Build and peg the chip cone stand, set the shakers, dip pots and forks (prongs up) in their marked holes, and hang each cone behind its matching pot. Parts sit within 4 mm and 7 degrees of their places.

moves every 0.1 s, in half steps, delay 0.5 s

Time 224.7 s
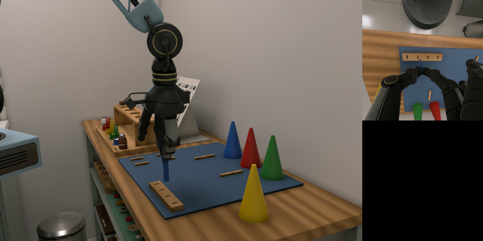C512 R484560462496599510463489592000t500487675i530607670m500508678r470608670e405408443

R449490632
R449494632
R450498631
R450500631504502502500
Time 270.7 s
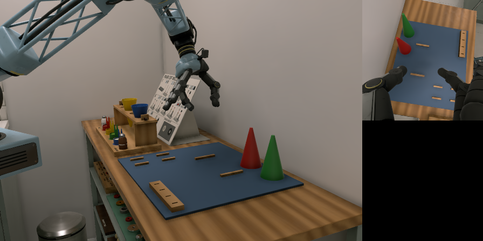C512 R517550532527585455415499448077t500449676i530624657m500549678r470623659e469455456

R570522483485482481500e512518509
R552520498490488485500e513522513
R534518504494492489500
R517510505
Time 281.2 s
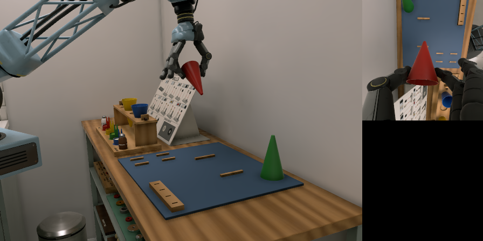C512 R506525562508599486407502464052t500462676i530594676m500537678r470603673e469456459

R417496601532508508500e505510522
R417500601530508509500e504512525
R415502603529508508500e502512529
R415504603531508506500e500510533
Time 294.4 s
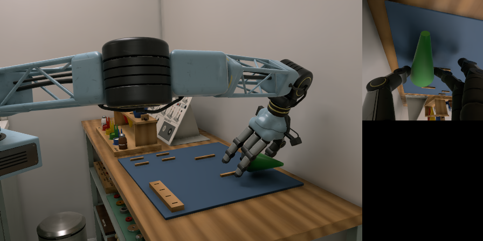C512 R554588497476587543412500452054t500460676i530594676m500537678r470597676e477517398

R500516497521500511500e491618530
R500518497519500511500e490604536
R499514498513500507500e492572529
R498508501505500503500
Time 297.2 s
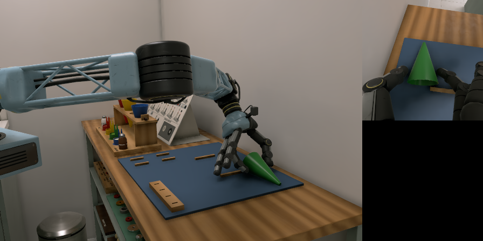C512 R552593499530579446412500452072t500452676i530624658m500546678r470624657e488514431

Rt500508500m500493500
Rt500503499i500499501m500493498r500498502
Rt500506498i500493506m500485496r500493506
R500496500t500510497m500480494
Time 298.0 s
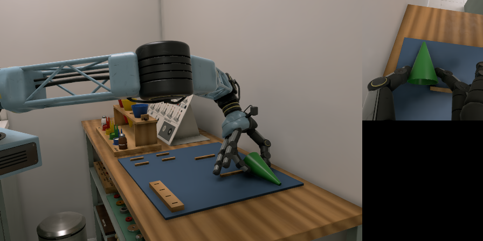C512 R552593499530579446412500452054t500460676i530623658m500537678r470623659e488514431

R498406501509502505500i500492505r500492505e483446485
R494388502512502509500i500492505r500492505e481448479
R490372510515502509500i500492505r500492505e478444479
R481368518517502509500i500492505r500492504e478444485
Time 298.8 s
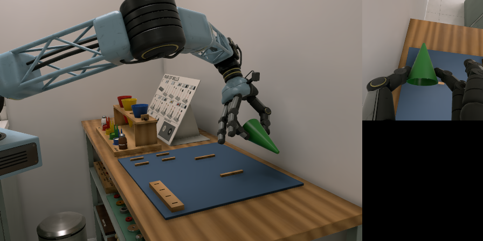C512 R551560501525585454412501453053t500461676i530603672m500537678r470603672e482487430

R424440585523502513500e493476521
R420456589526502513500i500498500e477444523
R415466593526502513500e460414524
R412472595526504513500i500497501e466432522
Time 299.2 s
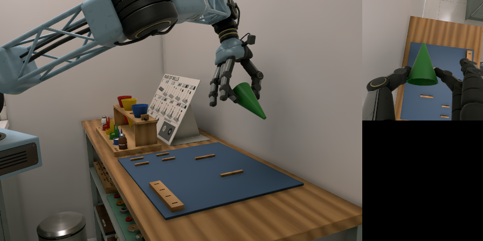C512 R542535511518593468411501454053t500461676i530598676m500537678r470597675e478478429

R413482597528504513500
R416490594530502515500
R415492593530502515500e512518506
R412496595528502513500e517524509
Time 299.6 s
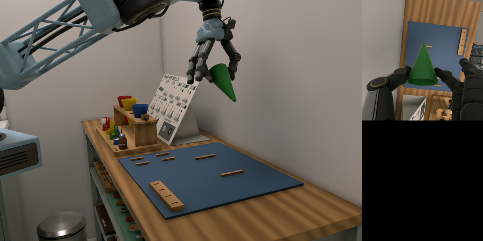C512 R525524530509598484410501455053t500461676i530596676m500537678r470594676e473466434

R413500597528502513500e517526512
R412504595528502513500e517528515
R412504595528502513500e516528518
R412506598528502513500e519530521
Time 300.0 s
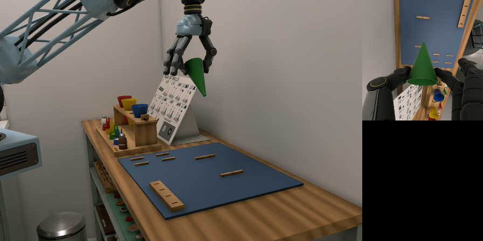C512 R505520550499600504409501458053t500461676i530594676m500537678r470594676e472463437

R412512598527502512500e518530526
R412516598527502512500e518530532
R409518597526502510500e517530538
R412522598523502510500e518530545
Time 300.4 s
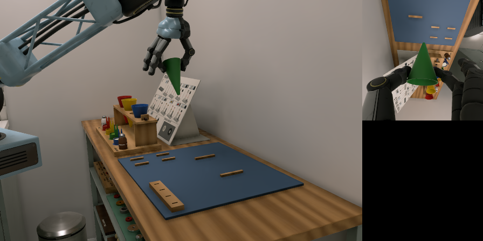C512 R486520571491597524409501460053t500461676i530594676m500537678r470594676e475468441

R412532598523502510500e515530552
R417550591522502508500e514532550
R428564577519502508500e515538544
R454572549515500506500
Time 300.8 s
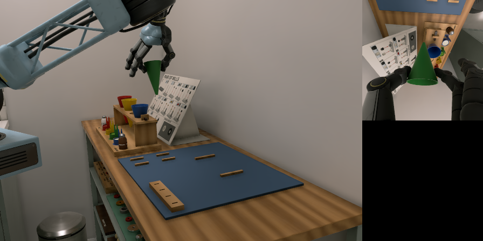C512 R467522592484590541408501461053t500461676i530594676m500537678r470594676e478472448

R480572523511500504500
R492560506507500502500
R496546501506500501500
R500524500
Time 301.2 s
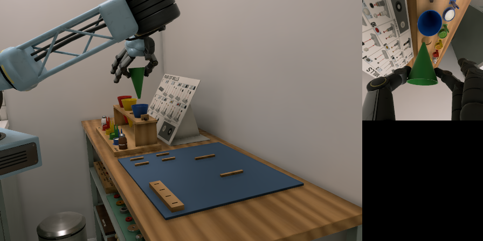C512 R449531612479582553407501463053t500461676i530594676m500537678r470594676e481478460

R502506499501500502500
hold
hold
R499512498e501506502
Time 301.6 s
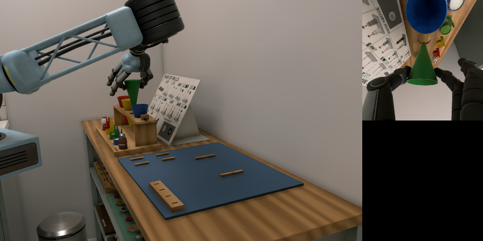C512 R446544615478578558407501463053t500461676i530594676m500537678r470594676e483484460

R499530498499502498500e502508503
R499556498e507520505
R500578500e509530505
R502590499e511536507
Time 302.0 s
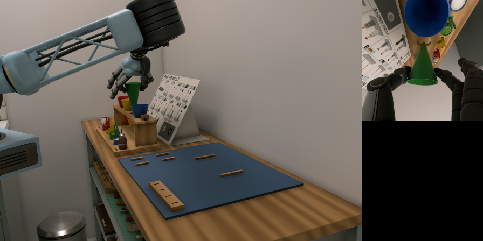C512 R446544615477578558407501463053t500461676i530594676m500537678r470594676e484485460

R502584499e509532508
R500558497e507524505
R500530497
R503520498
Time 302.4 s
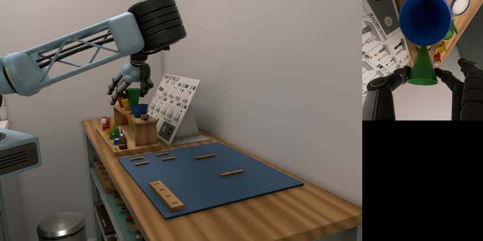C512 R446556614478578558407501464053t500461676i530594676m500537678r470594676e485489461

hold
hold
R500520503t500510498m500485497
R500522503t500505499m500493499
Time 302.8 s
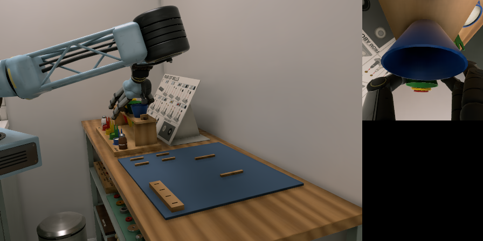C512 R446567614478578559407500464050t500461675i530594676m500535677r470594676e487494461

Rt500501500m500500501
Rt500499500m500501501
Rm500502502
Rt500499500
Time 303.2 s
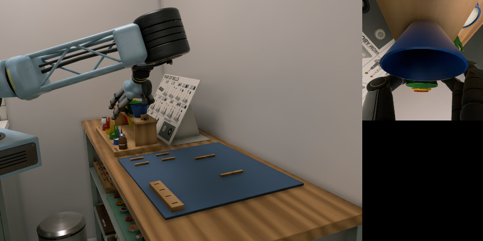C512 R446567614477578559407500464050t500461675i530594676m500534676r470594676e487495461

R502518503t500498500i500504498m500504503r500504498
Rt500494500i500509496m500510503r500509496
Rt500489500i500519490m500516504r500519490
Rt500487500i500520488m500520504r500517490
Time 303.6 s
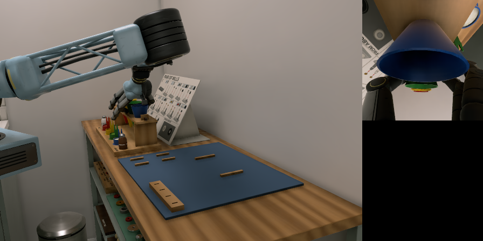C512 R446567614476578558407499464052t500459675i530594676m500534675r470594676e487496461

Rt500489500i500516489m500522504r500516490
Rt500497500i500512491m500523504r500512491
Rt500501500i500508493m500524504r500509493
Rt500503500i500505495m500525504r500504496
Rm500524504r500505496
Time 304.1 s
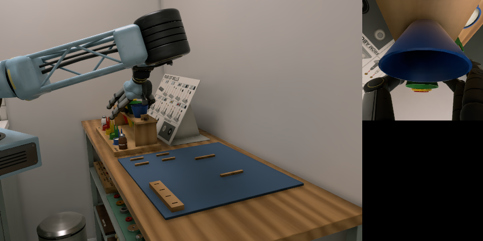C512 R446567614476578558407499464064t500451676i530611668m500538675r470610668e487496461

R497502502i500503497m500519503
R498474504499500493500i500501500m500507502
R497428502494500492500i500505495m500489500r500504496e484446512
R497408502483500491500i500505496m500484499r500503497e475428530
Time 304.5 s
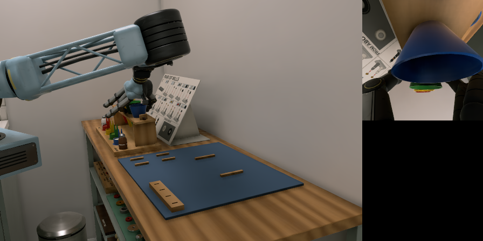C512 R446567613476578558407499464078t500448676i530621660m500549676r470620661e487496461

R497412505470500488500i500504496m500486499r500503497e463412557
R495422507463500486500r500504496e454408577
R494440505464500487500e454424574
R495462504473500491500e463448560
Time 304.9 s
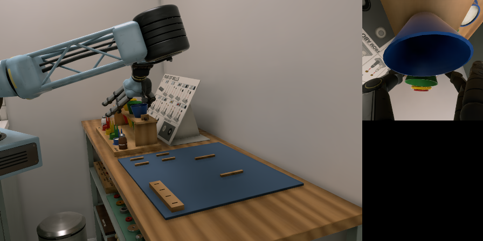C512 R446561614478580556407500464091t500449675i530620661m500563680r470622659e485490462

R498480501485500494500e479474537
hold
R500500500
hold
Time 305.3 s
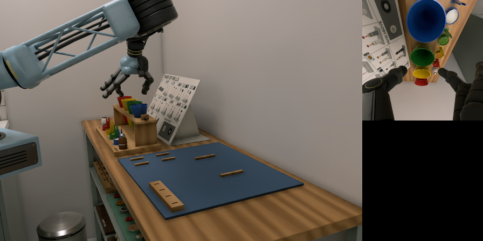C512 R446546615485591539407501463078t500449675i530624657m500550679r470622659e479477472

R500500500
hold
hold
R502502499
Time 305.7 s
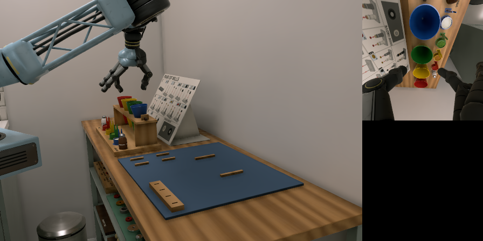C512 R446543615489595530407501463077t500449676i530624657m500549679r470622659e474470480

hold
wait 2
R505494478506500501500t500497500m500502499
R515492455512500503500t500496500m500503499
R523504436521498504500m500503500
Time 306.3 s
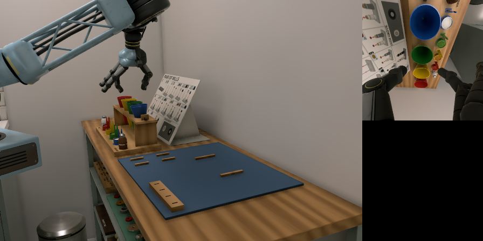C512 R446543615489595530407501463077t500449676i530624657m500549679r470622659e474470480

R525520432529498505500m500502500e533546374
R523532436531498506500
R521544440531498506500
R515550455527498505500
R509548473518498504500
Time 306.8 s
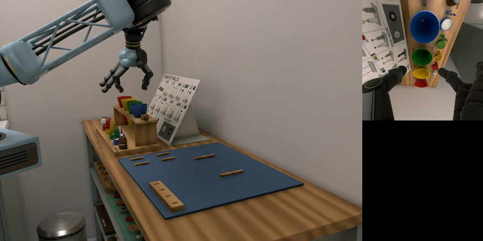C512 R448542609488592536407502464081t500447676i530624657m500551678r470622659e477471466

R503536488510500503500
R500518497504500502500
hold
hold
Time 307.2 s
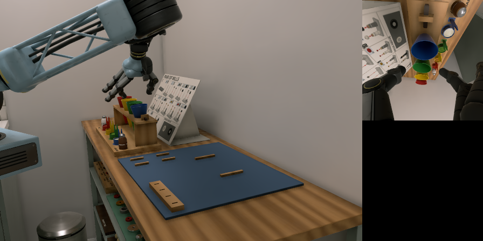C512 R452550596484582555407507463084t500445676i530624657m500552678r470622659e483484441

hold
R502506499494500499500t500503500m500497500r500503498
R503512498490500500500t500504500i500499501m500494500r500502498
R503528500t500502500i500501500m500499500r500502498e506512511
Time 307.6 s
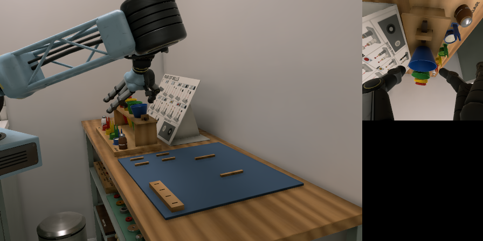C512 R453556593482577561407508463084t500445676i530624657m500552678r470622659e484488437

R502542499t500503500i500500501m500496500r500501499
R502542499t500501500i500501500m500501500
R500530500
R499516498
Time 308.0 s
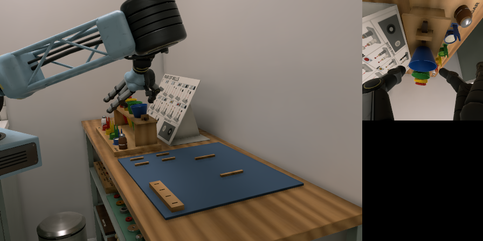C512 R453556593483579559407507463082t500446676i530624657m500551678r470623658e484487439

hold
hold
hold
R501500502t500502500m500498500
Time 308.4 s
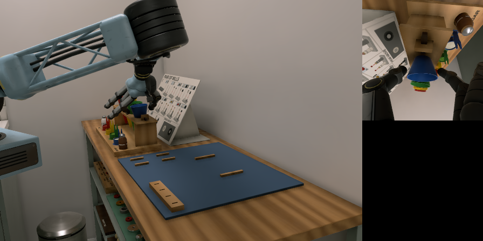C512 R454564593482580558407506463077t500448676i530625657m500548678r470624657e485491440

Rt500505500m500495500
Rt500509500m500491500
Rt500511500m500489500
Rt500512500m500488500
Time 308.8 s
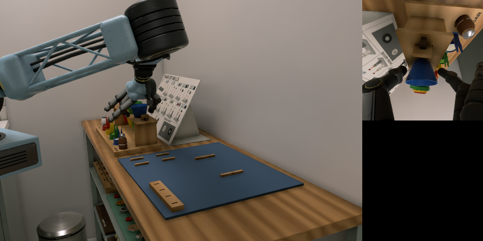C512 R454565593482580558407506463078t500448676i530625657m500549678r470624657e485491440

Rt500512500m500488500
Rt500499500m500488500
Rt500502500i500499501m500496499
Rt500507498i500494505m500489497r500495505
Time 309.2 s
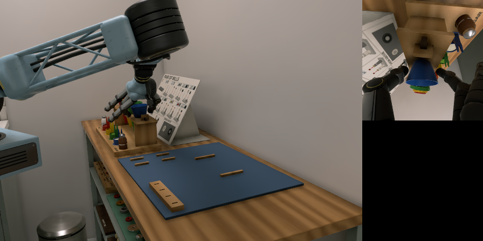C512 R454565593482580558407506463063t500455676i530625657m500542678r470624657e485491440

R500500500t500513497i500493506m500484495r500493506
Rt500513497i500493506r500493506
R500492500t500514497i500492506m500482495r500492506
R500486500i500492506r500492506
R503484498498500507500i500492506r500492506
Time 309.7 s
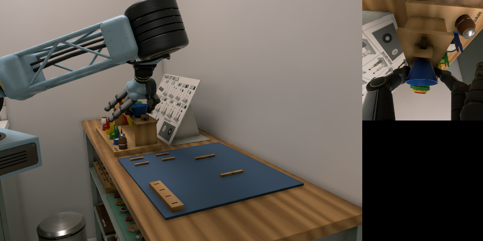C512 R454565593482580557407506463054t500459676i530624657m500535679r470624657e485491440

R506486498494500512500i500492505r500492505
R504492499497500510500i500492505r500493505
hold
Ri500493504r500496502
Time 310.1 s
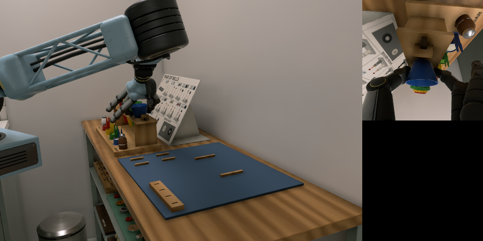C512 R454565593482580558407506463051t500460675i530615665m500535678r470615665e485490440

Rr500501499
R500502500
R500506500497500500500i500497501r500498501
R500512503496500501500
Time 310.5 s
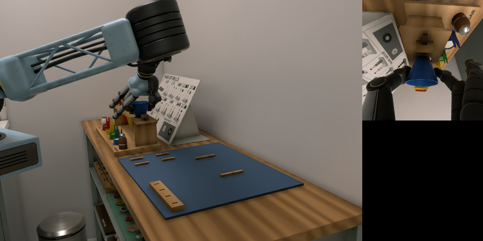C512 R455562593478580556407500463051t500461675i530606671m500535678r470607671e485493439

R500514503i500497501
R500514500i500496501r500497501e502510503
Re501506502
R500504500r500498501
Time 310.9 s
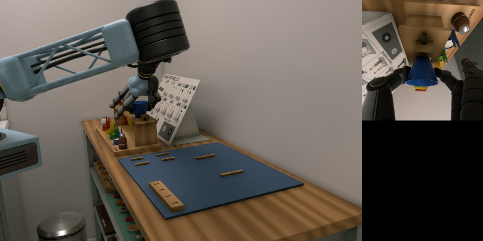C512 R454563592478580556407500463051t500461675i530600674m500535678r470606671e485493440

Rr500496502
hold
Rt500510498m500486496r500498501
R500502500t500503499m500495499r500501499
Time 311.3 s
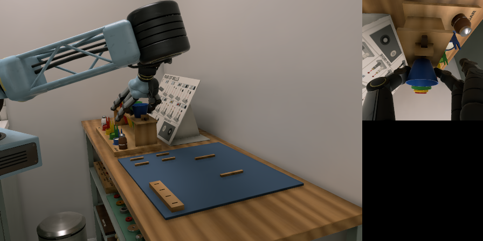C512 R454565593477581555407499463051t500461675i530595676m500535678r470601674e486494441

Rt500499500m500500501r500503499
R500502500m500501500
Rt500499500
Rt500499500m500500499
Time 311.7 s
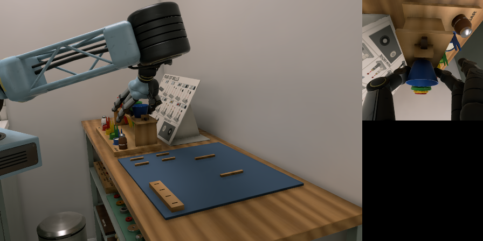C512 R454566593477581555407499463052t500461675i530594676m500536678r470597675e486494441

Rt500496500i500502499m500503500r500501499
Rt500493500i500511495m500508500r500509494
Rt500490500i500520489m500511500r500516489
Rr500518487
Rt500496500i500515490r500514490
R500496500t500498500i500512491r500509493
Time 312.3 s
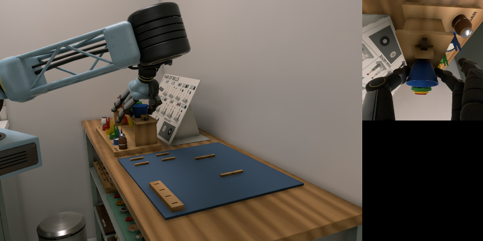C512 R454566593477581555407499463056t500458675i530594676m500538678r470600674e486494441

R500474500i500510493r500506495
R498448501499500498500i500506495e493476501
R496424501491500495500i500503497e485448517
R497410502480500490500r500501499e477418539
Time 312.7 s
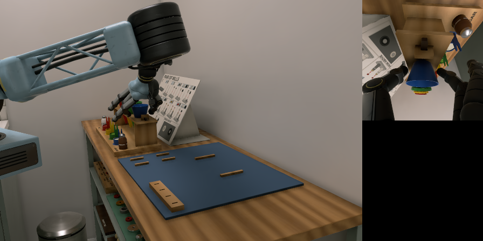C512 R454566593477581555407499463075t500450676i530614665m500548678r470618662e486494441

R495412507470500488500e468402563
R495426507466500486500e462404578
R495450507470500488500i500501500
R498470504477500490500
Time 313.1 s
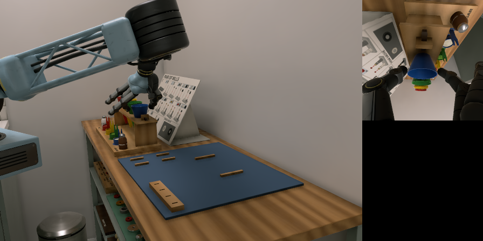C512 R454556593479582552407499463076t500449676i530623658m500548678r470624657e484488442

R501488502
R498496501496500498500
hold
hold
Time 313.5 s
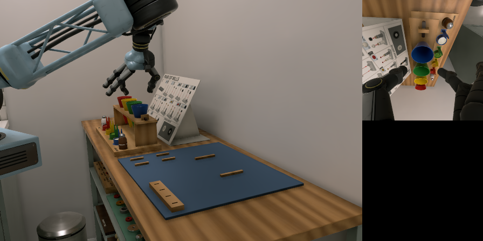C512 R454541593487593533407500463076t500449676i530625657m500548678r470624657e477470455

hold
hold
hold
hold
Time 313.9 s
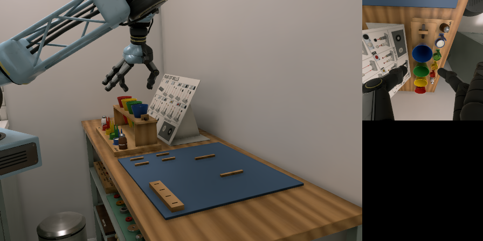C512 R454540593489595528407500463076t500449676i530625657m500548678r470624657e476467459

hold
hold
hold
hold
